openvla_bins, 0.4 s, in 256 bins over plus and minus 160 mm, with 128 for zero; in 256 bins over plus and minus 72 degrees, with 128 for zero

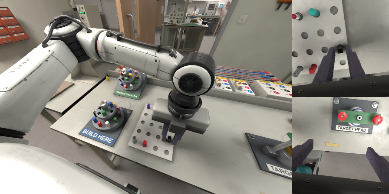R 399 97 156, 0 73 68, 93 25 -27, 128. L 84 149 347, 0 73 68, 95 22 -24, 27. Base. Head 21 43. Camera 380, 0 -73 -68

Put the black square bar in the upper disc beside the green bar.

128 128 128 128 128 128 255 128 129 129 128 128 128 0 128 128 128 128 128
